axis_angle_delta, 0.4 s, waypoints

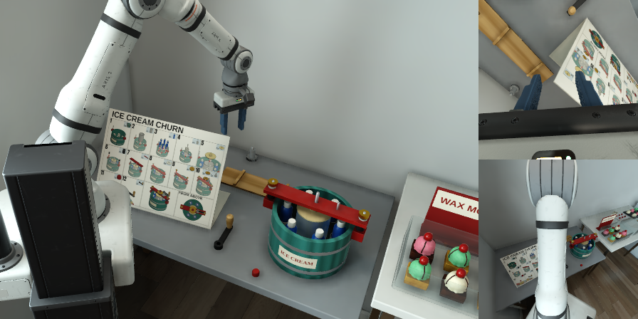R 304 -442 1057, 0 0 -100, -34 94 0, 48. Base. Camera -898 -158 1852, 78 -20 -59, -21 -98 6

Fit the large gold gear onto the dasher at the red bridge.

position: 11.9 8.6 -0.3; rotation: 0.01 -0.01 1.00 21.9
